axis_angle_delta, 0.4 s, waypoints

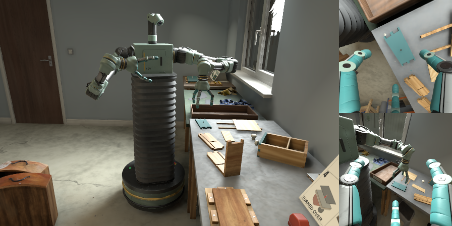R 416 -68 1200, -27 95 -13, 92 21 -34, 142, tips 0 -82 147, 71 41 147, -71 41 147. L 411 254 961, 0 -2 -100, 11 99 -2, 117, tips 0 67 147, 58 -33 147, -58 -33 147. Base. Camera 1774 -242 1365, -93 20 -31, 21 98 1

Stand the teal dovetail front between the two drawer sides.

right position: 0.0 0.0 0.0
left position: -1.1 0.3 -13.0; rotation: 0.55 -0.01 0.83 0.7; thumb: 0.0 0.1 0.0; index: 0.0 -0.1 0.0; middle: 0.0 -0.1 0.0
base: 0.0 0.0 0.0
